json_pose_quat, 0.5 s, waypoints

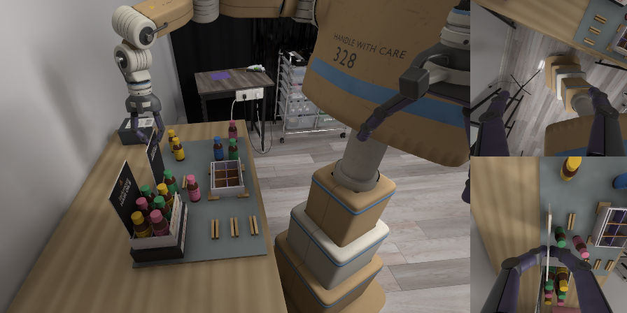R 533 -331 196, 10 11 -99, -91 40 -5, 0, tips 0 -8 145, 0 6 146. L 242 191 376, 0 0 -100, 0 -100 0, 126, tips 0 75 146, 0 -74 147. Base. Camera 564 300 591, -34 -70 -63, -88 47 -4
{"right": {"position": [0.533, -0.331, 0.196], "rotation": [0.073, -0.547, 0.834, 0.018], "gripper": 0.000, "thumb": [0.000, -0.008, 0.145], "index": [0.000, 0.006, 0.146]}, "left": {"position": [0.242, 0.191, 0.376], "rotation": [0.000, -1.000, -0.001, 0.002], "gripper": 0.126, "thumb": [0.000, 0.075, 0.146], "index": [0.000, -0.074, 0.147]}, "base": [0.000, 0.000, 0.000]}

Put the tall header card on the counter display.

{"right": {"position": [0.525, -0.328, 0.283], "rotation": [0.068, -0.546, 0.834, 0.023], "thumb": [0.000, 0.004, 0.139], "index": [0.000, -0.011, 0.137]}, "left": {"rotation": [0.000, -1.000, 0.000, 0.001]}, "base": [0.000, 0.001, 0.000]}
